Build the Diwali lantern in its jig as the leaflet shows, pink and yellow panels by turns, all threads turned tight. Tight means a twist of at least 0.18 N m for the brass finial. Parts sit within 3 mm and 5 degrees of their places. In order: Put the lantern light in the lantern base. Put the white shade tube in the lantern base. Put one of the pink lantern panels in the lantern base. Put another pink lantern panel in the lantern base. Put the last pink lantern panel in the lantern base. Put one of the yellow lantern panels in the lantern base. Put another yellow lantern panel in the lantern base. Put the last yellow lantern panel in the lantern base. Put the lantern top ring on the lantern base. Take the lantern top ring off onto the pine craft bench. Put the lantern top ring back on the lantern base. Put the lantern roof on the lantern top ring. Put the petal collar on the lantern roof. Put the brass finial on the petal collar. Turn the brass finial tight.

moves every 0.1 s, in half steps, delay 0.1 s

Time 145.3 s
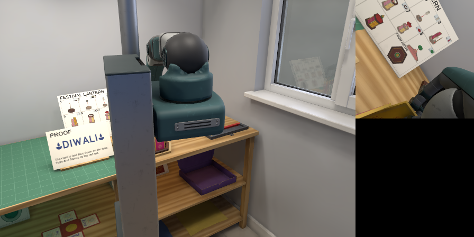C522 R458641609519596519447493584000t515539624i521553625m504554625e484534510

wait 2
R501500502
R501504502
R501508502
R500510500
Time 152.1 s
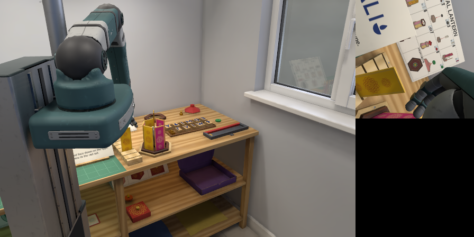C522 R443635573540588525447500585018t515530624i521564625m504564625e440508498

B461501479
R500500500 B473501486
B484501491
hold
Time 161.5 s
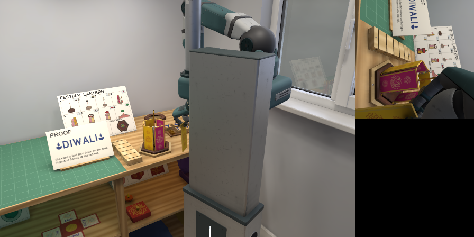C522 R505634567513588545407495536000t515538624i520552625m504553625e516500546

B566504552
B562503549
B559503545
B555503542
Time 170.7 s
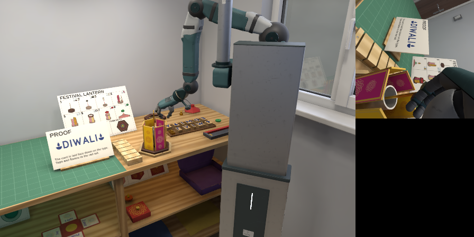C522 R481634596490589544400492494020t515529625i521564625m504564625e524500574

R497530499494500487500
R498532501
R500532500498500496500
R500530500
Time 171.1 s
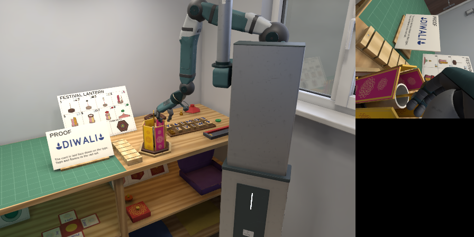C522 R481640596498591541400500495024t515528625i521566625m504566625e523503574

R501528497
R499518498
hold
hold
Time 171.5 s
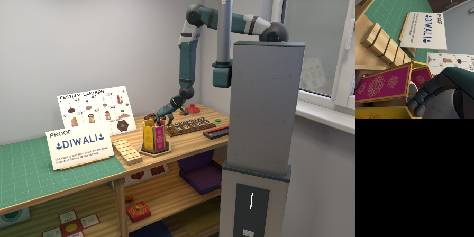C522 R481646596498592540400500495024t515528625i521566625m504566625e521508575

hold
Rt500507500i500495500m500496500
hold
Ri500495500m500496500
Ri500496500m500495500
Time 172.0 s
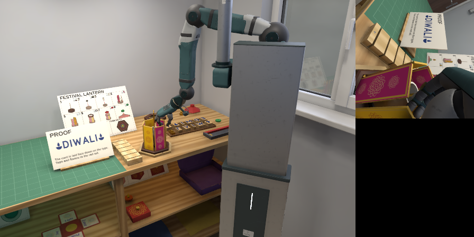C522 R481646596498592540400500495015t515533625i521562625m504563625e521508575

Rt500503499i500498500m500499500
Rt501509497i500495498m500498499
Rt500500499i500499500m500499500
Rt500498501
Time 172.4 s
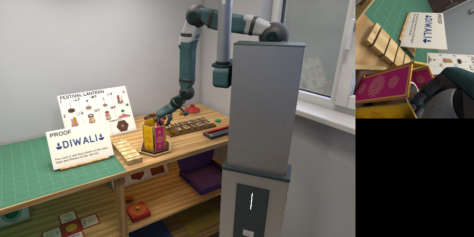C522 R481646596498591540400500495005t515539623i521558624m504560625e521508575

Rt500496501i500502501m500501501
Rt500504499i500498499m500500499
Rt500499500i501500500m500499500
hold
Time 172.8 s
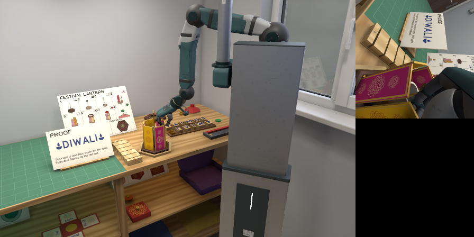C522 R481646596498591540400500495006t515538623i521558625m504560625e521508575

Ri500501501
hold
hold
hold
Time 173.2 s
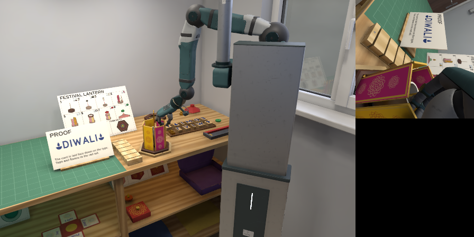C522 R481646596498592540400500495009t515535624i521559626m504559625e521508575

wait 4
Rt500493500i500507499m500508500
hold
Rt500494500i500506500m500506500
hold
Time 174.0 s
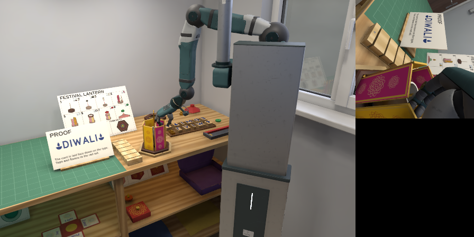C522 R481646596498591540400500495021t515529624i521565625m504566625e521508575

hold
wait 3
R500484500
R500466500
R500452500
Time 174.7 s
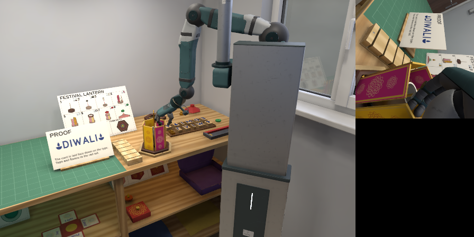C522 R481644596498591540400500495023t515528624i521566625m504566625e522507575

R502448499
R503454501
R501464502
R499480503
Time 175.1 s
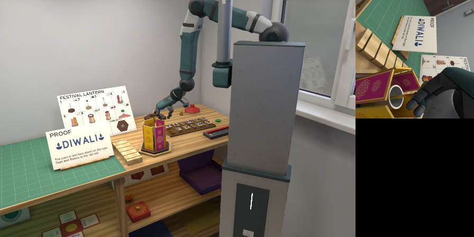C522 R481633596498591540400500495023t515528624i521566625m504566625e525497573

R500492500
hold
hold
R505478497t500494500i500506500m500506500
R512454496t500493500i500507500m500507500
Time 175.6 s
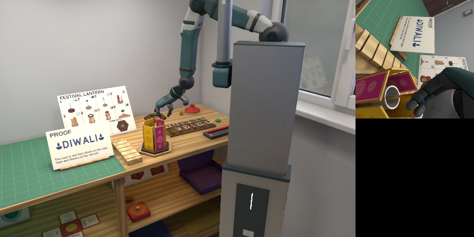C522 R481632596498591540400500495023t515528624i521566625m504566625e525496573

R517426494
R521410492
R522400491
R524398490
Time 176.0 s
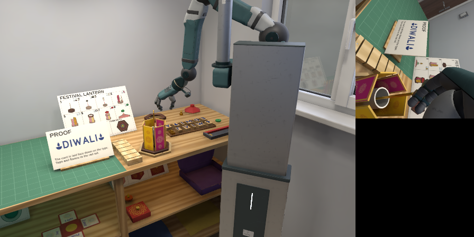C522 R484619595498591540400500495036t515521624i521573626m504573625e531483570

R524396490
R524394490
R524394490
R524394490
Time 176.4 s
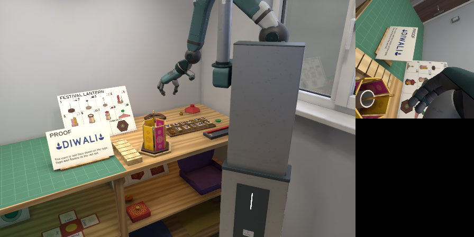C522 R488598592497591540400500494037t515521624i521573626m504573625e545465564

R522400491
R521408492
R518424496
R512444496
